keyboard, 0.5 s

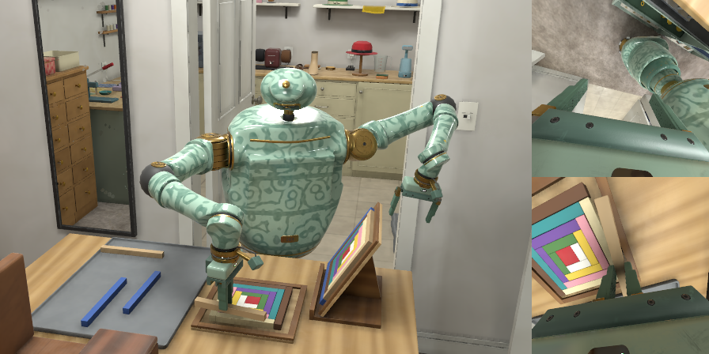R -82 733 1177, -1 100 1, -33 1 -95, 16. L 468 695 1643, -19 96 19, -98 -19 0, 110. Base. Camera 806, 1 33 94, 100 -2 0

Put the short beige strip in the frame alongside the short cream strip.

R> d24 f14 s7 q6 x7
